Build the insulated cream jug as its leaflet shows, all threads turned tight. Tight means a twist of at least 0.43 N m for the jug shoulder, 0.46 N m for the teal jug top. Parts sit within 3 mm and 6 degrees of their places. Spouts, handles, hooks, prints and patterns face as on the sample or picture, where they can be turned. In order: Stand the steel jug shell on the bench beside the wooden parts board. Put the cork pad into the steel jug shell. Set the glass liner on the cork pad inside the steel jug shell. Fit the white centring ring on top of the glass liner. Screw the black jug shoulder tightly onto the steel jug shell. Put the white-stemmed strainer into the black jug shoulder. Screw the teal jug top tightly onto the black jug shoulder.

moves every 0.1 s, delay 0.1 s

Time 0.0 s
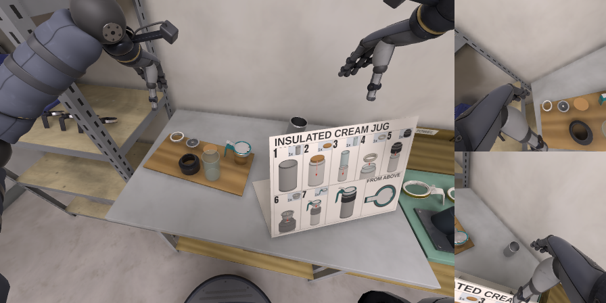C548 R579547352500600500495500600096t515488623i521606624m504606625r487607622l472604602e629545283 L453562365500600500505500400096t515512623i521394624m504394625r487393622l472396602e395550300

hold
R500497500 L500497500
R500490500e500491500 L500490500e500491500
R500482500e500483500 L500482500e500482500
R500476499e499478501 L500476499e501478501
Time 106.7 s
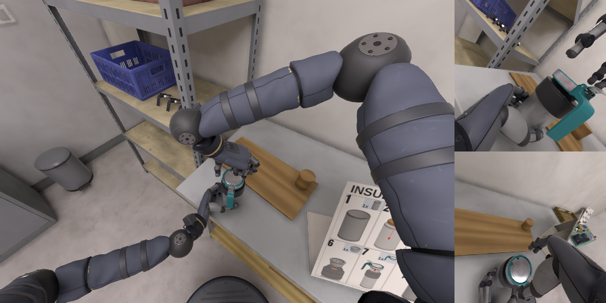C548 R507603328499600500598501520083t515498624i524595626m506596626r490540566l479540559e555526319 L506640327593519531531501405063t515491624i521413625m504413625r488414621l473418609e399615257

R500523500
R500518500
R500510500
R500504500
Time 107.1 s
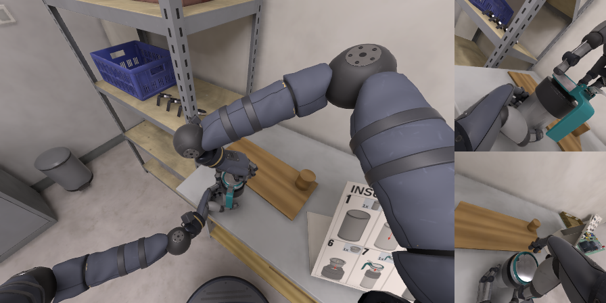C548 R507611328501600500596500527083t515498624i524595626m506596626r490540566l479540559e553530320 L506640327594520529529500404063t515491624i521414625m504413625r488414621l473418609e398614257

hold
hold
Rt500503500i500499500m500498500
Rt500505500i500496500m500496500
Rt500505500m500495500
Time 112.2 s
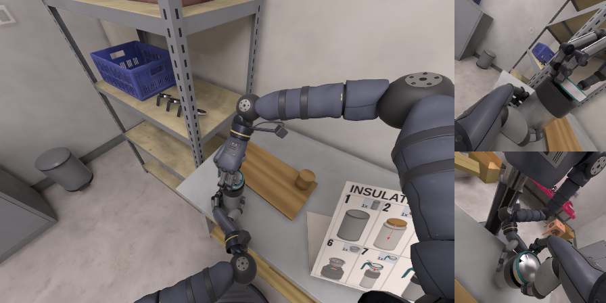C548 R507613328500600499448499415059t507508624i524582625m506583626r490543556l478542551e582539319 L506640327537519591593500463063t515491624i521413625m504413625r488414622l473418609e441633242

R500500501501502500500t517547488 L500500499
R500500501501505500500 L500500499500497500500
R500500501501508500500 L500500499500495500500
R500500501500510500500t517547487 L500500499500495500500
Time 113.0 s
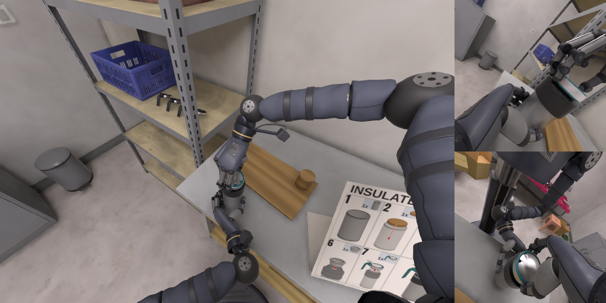C548 R507613328500600500440500420060t508508624i525582625m507583625r490543556l478542551e585539318 L507640327534519592594500465063t515491624i521413626m504412625r488413622l473418609e442633241

Rt516537493i496481497m498480495 Lt502464492i500521498m499512498r500506500
Rt506513500i498494500m499493499 Lt501487499i500507500m500504500r500502500
Rt500499500i500501500m500501500 Lt500501500i500499500m500499500r500499500l500499500
Rt500498500i500502500m500502500 Lt500502500i500498500m500498500r500498500l500497500
R500500501t501497500i500503500m500503500 Lt500503500i500497500m500497500r500497500l500496500
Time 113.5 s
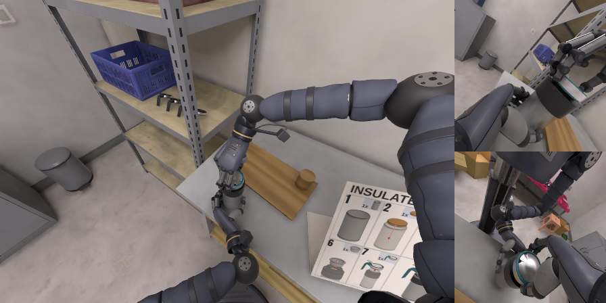C548 R507613328500600500439500421062t507506624i526583625m507584626r490543556l478542551e585539318 L506640327534519592594500465066t515492624i522412626m504411626r488412622l472418609e443633241

Rt501497500i500504500m500504500 Lt500503500i500497500m500496500r500496500l500496500
Rt504491500i499512500m500511500r500498504l500498504 Lt500513500i499489500m500489500r500489500l500490498
Rt505490500i499513500m499512500r500499504l500499503 L500500500500499500500t500517499i499488499m500485499r500487500l500486496
Rt505494501i498508500m499507500r500498507l501498505 L500500500t500515498l500486495
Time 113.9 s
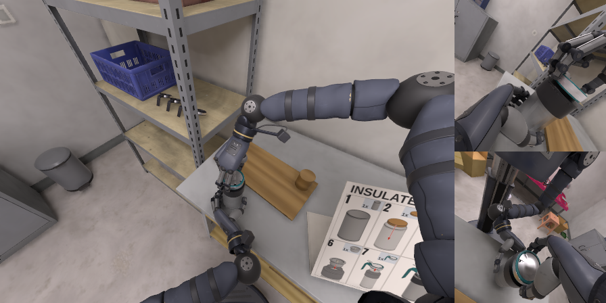C548 R507613328500600500437500422073t508501624i526589626m507590626r490542557l478541552e585538318 L506640326532519593595500467078t515498624i522405626m504405626r488406622l472411609e444633241

Rt504499501i499501500l501500503 Li500494499r500492500l500490495
Rr500500504l500500503 Lt500502499
Rt502502500r500500502l500500502
Rr500500502
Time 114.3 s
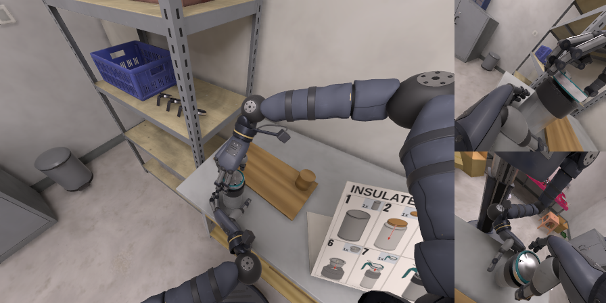C548 R507613328500600500437500422086t514496625i524596626m506597626r490541564l478540557e586538318 L506640326531519593595500468096t515513622i521394624m504394625r487393622l473397603e444633241

Rl500500501
Rl500500501
hold
Rr500500501l501499501
hold
R500498500 Lt500500501
R500491500
R500482500
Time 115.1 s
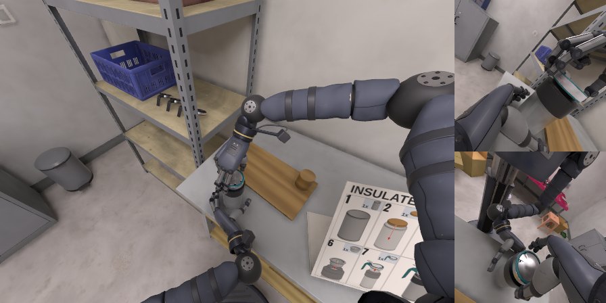C548 R507613328500600500437500422085t515497624i524596626m506597626r490540566l479539559e586538318 L506640326531519593595500468096t515513622i521394624m504394625r487393622l473397603e444633241

R500473500
R500468499
R500471499 L499499498500503500500
R500479499 L497499497500506500500e483499502
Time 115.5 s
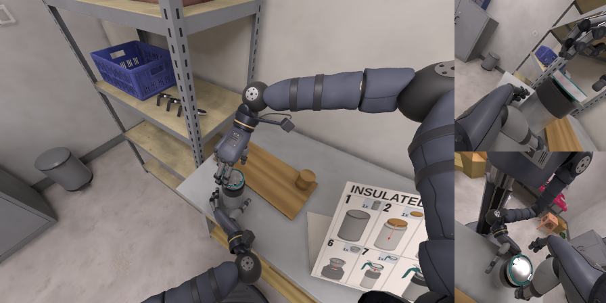C548 R507602328500600500437500422085t515497624i524596626m506597626r490540566l479539559e587533316 L506640326531519593595500468096t515512623i521394624m504394625r487393622l473397603e444633241

R500490500 L494499495500510500500
L491498493500514500500
L487497490500517500500
L484496488500519500500
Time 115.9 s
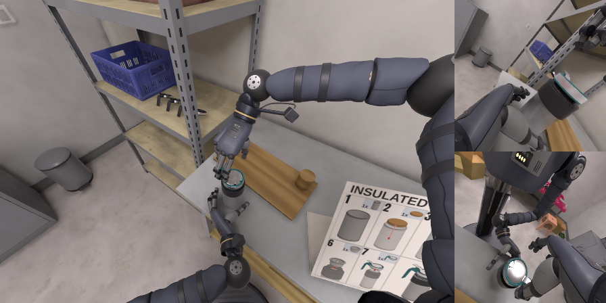C548 R507597328500600500437500422085t515497624i524596626m506597626r490540566l479539559e587530315 L505639324544519588589500455096t515512623i521394624m504394625r487393622l473397603e434632241

L480496487500519500500
L477495488500519500500
L476495490500517500500
L478496493500515500500e453473506
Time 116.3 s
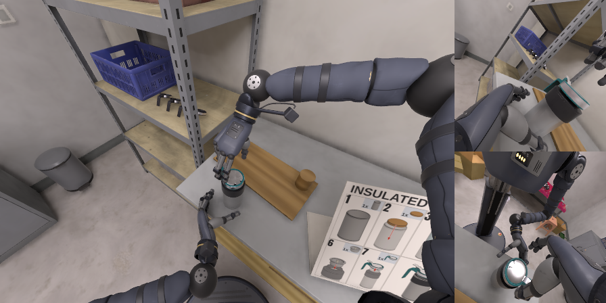C548 R507597328500600500437500422085t515497624i524596626m506597626r490540566l479539559e587530315 L498637318567519572573500432096t515512623i521394624m504394625r487393622l473397603e410625240

Re497496500 L483497495500511500500
L489498496500507500500
L495499497
L499499499500501500500
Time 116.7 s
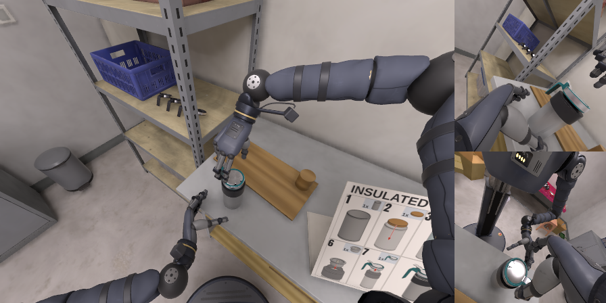C548 R507597328500600500437500422085t515497624i524596626m506597626r490540566l479539559e587529315 L491636315578519560561500421096t515512623i521394624m504394625r487393622l473397603e395615242

hold
hold
hold
hold
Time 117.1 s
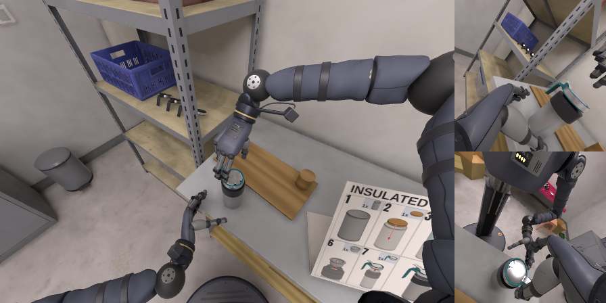C548 R507597328500600500437500422085t515497624i524596626m506597626r490540566l479539559e587529315 L490636315578519559560500420096t515512623i521394624m504394625r487393622l473397603e394615242

hold
hold
hold
hold
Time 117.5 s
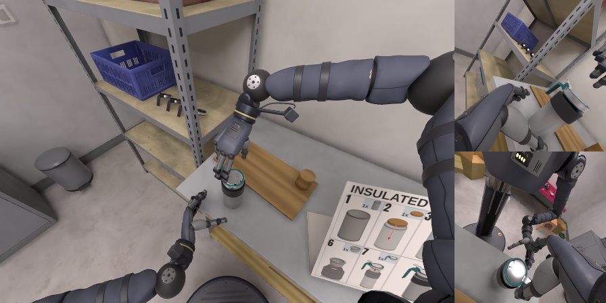C548 R507597328500600500437500422085t515497624i524596626m506597626r490540566l479539559e587529315 L490636315578519559560500420096t515512623i521394624m504394625r487393622l473397603e395615242

hold
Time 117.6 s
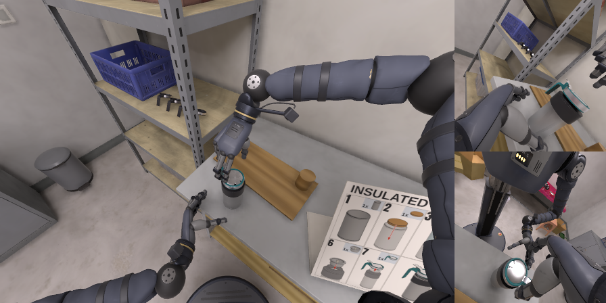C548 R507597328500600500437500422085t515497624i524596626m506597626r490540566l479539559e587529315 L490636315578519559560500420096t515512623i521394624m504394625r487393622l473397603e395615242

hold
hold
hold
hold
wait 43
done
